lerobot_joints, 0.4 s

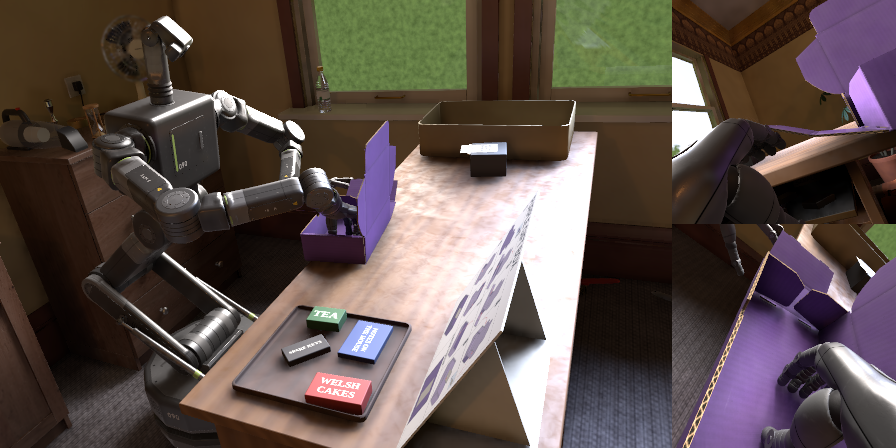R joints 82 25 -74 67 99 -66 -48, 590 -63 797, 1 0 -100, 14 99 0, 47, tips 15 16 125, 21 78 125, 4 78 125, -12 78 122, -28 80 109. L joints 32 57 -74 120 -61 -71 121, 480 220 771, 84 -9 -54, -54 -20 -82, 89, tips 15 5 124, 21 -98 126, 4 -99 126, -12 -99 121, -28 -98 106. Torso joints 195. Base. Camera 1155 -1167 1446, -42 80 -43, 90 41 -12
{"right_j1.pos": 81.7, "right_j2.pos": 25.4, "right_j3.pos": -73.7, "right_j4.pos": 67.3, "right_j5.pos": 99.0, "right_j6.pos": -65.6, "right_j7.pos": -48.1, "right_grip.pos": 49, "right_thumb_x.pos": 14.9, "right_thumb_y.pos": 15.9, "right_thumb_z.pos": 124.6, "right_index_x.pos": 20.9, "right_index_y.pos": 77.8, "right_index_z.pos": 125.2, "right_middle_x.pos": 4.2, "right_middle_y.pos": 77.9, "right_middle_z.pos": 125.1, "right_ring_x.pos": -12.4, "right_ring_y.pos": 78.1, "right_ring_z.pos": 121.8, "right_little_x.pos": -27.7, "right_little_y.pos": 79.9, "right_little_z.pos": 109.0, "left_j1.pos": 31.9, "left_j2.pos": 56.7, "left_j3.pos": -74.3, "left_j4.pos": 120.3, "left_j5.pos": -61.5, "left_j6.pos": -71.3, "left_j7.pos": 121.4, "left_grip.pos": 92, "left_thumb_x.pos": 15.5, "left_thumb_y.pos": 5.4, "left_thumb_z.pos": 124.5, "left_index_x.pos": 21.2, "left_index_y.pos": -97.7, "left_index_z.pos": 125.6, "left_middle_x.pos": 4.1, "left_middle_y.pos": -98.6, "left_middle_z.pos": 125.8, "left_ring_x.pos": -12.2, "left_ring_y.pos": -99.1, "left_ring_z.pos": 121.3, "left_little_x.pos": -27.5, "left_little_y.pos": -98.3, "left_little_z.pos": 105.5, "t1.pos": 195.0, "forward.pos": 0.0, "left.pos": 0.0, "turn_left.pos": 0.0}

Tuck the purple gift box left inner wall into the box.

{"right_j1.pos": 80.5, "right_j2.pos": 25.2, "right_j3.pos": -73.9, "right_j4.pos": 66.8, "right_j5.pos": 99.0, "right_j6.pos": -64.9, "right_j7.pos": -49.3, "right_grip.pos": 33, "right_thumb_x.pos": 12.9, "right_thumb_y.pos": 20.9, "right_thumb_z.pos": 123.6, "right_index_x.pos": 21.1, "right_index_y.pos": 80.4, "right_index_z.pos": 126.0, "right_middle_x.pos": 4.1, "right_middle_y.pos": 78.3, "right_middle_z.pos": 125.0, "right_ring_x.pos": -12.3, "right_ring_y.pos": 78.2, "right_ring_z.pos": 121.8, "right_little_x.pos": -27.7, "right_little_y.pos": 79.8, "right_little_z.pos": 108.9, "left_j1.pos": 37.6, "left_j2.pos": 55.2, "left_j3.pos": -69.6, "left_j4.pos": 128.5, "left_j5.pos": -45.1, "left_j6.pos": -71.3, "left_j7.pos": 109.1, "left_grip.pos": 93, "left_thumb_x.pos": 16.1, "left_thumb_y.pos": 5.3, "left_thumb_z.pos": 124.3, "left_index_x.pos": 20.9, "left_index_y.pos": -97.8, "left_index_z.pos": 125.4, "left_middle_x.pos": 4.1, "left_middle_y.pos": -98.7, "left_middle_z.pos": 125.9, "left_ring_x.pos": -12.2, "left_ring_y.pos": -98.4, "left_ring_z.pos": 121.3, "left_little_x.pos": -27.6, "left_little_y.pos": -99.3, "left_little_z.pos": 105.3, "t1.pos": 194.4, "forward.pos": 0.1, "left.pos": -0.1, "turn_left.pos": 0.0}
